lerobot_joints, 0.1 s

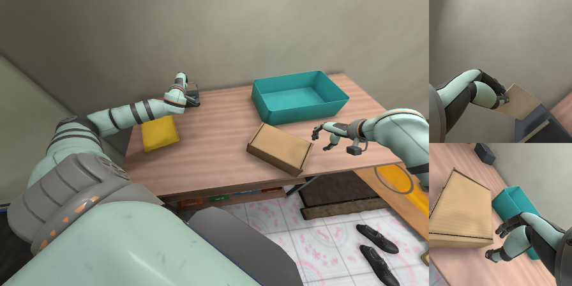R joints 60 42 -46 90 88 -73 17, 562 -92 912, 0 1 -100, 61 79 0, 37, tips 13 10 105, 18 59 105, 4 60 105. L joints 14 73 -20 112 5 -76 115, 537 503 984, 61 41 -68, -55 -39 -73, 0, tips 13 -34 104, 18 -45 104, 4 -45 105. Torso joints 249. Base. Head 33 50. Camera 118 44 1364, 45 35 -82, 54 -84 -6
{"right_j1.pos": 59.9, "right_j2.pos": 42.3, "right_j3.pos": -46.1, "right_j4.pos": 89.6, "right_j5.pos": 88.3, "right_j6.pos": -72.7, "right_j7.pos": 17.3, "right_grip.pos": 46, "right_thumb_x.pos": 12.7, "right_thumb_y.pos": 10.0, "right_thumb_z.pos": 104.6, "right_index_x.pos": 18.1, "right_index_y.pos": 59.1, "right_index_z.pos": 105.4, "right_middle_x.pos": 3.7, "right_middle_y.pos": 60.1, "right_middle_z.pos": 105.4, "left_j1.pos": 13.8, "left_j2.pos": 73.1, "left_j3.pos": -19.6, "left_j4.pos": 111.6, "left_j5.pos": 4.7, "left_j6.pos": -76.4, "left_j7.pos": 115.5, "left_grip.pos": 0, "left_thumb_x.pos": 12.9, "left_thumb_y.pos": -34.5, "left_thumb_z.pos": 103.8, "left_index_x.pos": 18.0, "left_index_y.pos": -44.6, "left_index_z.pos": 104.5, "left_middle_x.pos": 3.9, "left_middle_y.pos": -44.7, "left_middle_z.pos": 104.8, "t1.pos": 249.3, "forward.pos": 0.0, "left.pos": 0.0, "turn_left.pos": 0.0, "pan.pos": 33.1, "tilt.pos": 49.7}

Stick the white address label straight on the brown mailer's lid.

{"right_j1.pos": 59.9, "right_j2.pos": 42.3, "right_j3.pos": -46.1, "right_j4.pos": 89.7, "right_j5.pos": 88.3, "right_j6.pos": -72.7, "right_j7.pos": 17.3, "right_grip.pos": 31, "right_thumb_x.pos": 12.7, "right_thumb_y.pos": 21.0, "right_thumb_z.pos": 104.6, "right_index_x.pos": 18.1, "right_index_y.pos": 57.3, "right_index_z.pos": 105.4, "right_middle_x.pos": 3.0, "right_middle_y.pos": 57.9, "right_middle_z.pos": 105.4, "left_j1.pos": 13.8, "left_j2.pos": 69.2, "left_j3.pos": -20.2, "left_j4.pos": 117.2, "left_j5.pos": 1.5, "left_j6.pos": -79.7, "left_j7.pos": 114.8, "left_grip.pos": 0, "left_thumb_x.pos": 12.8, "left_thumb_y.pos": -37.0, "left_thumb_z.pos": 103.0, "left_index_x.pos": 17.8, "left_index_y.pos": -42.1, "left_index_z.pos": 103.6, "left_middle_x.pos": 3.2, "left_middle_y.pos": -42.8, "left_middle_z.pos": 103.4, "t1.pos": 249.4, "forward.pos": 0.1, "left.pos": 0.0, "turn_left.pos": 0.0, "pan.pos": 33.0, "tilt.pos": 49.7}
